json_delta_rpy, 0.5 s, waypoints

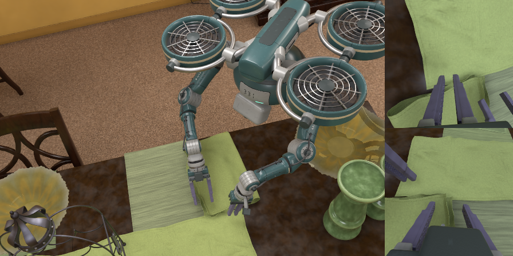R 482 -36 64, 48 44 -75, 68 -74 0, 55. L 464 90 56, 25 -19 -95, 64 -71 31, 16. Camera 976 459 1510, -43 -41 -80, -56 82 -12

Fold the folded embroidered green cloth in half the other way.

{"right": {"position": {"x": 3.4, "y": 3.0, "z": -37.4}, "rotation": {"roll": 0.0, "pitch": 0.1, "yaw": -0.4}, "grip": 0.53}, "left": {"position": {"x": 0.0, "y": 0.0, "z": 0.3}}}
